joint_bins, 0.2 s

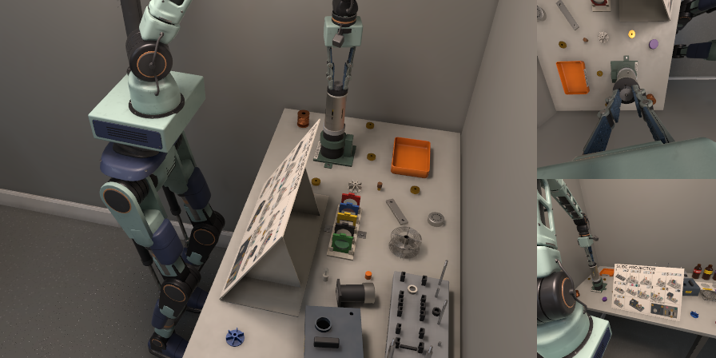R joints -34 27 -8 96 4 57 97, 476 238 262, 0 0 -100, -95 -30 0, 26. Torso joints 427. Base. Camera 697 -1123 1109, -22 71 -66, 95 30 0

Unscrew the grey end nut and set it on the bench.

142 126 147 130 118 125 45 3 128 128 128 128
